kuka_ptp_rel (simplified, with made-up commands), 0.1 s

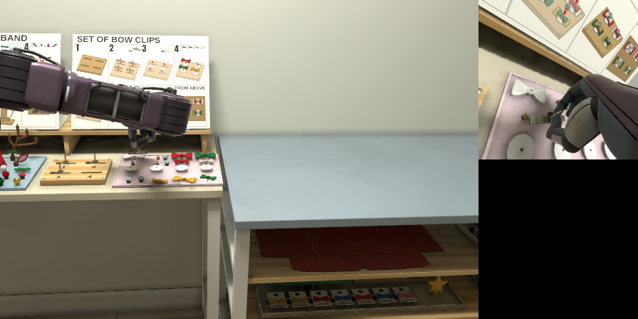R joints 65 47 -82 107 36 -69 69, 536 -148 61, 1 0 -100, 100 -3 1, 0, tips 15 30 90, 16 44 92, 6 36 60, -8 34 53, -18 33 48. Torso joints 614. Base. Camera -618 -817 578, 88 28 -38, 31 -95 3

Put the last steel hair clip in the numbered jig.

PTP_REL {A1 0.21, A2 0.46, A3 -0.50, A4 0.67, A5 0.85, A6 2.39, A7 -2.89}
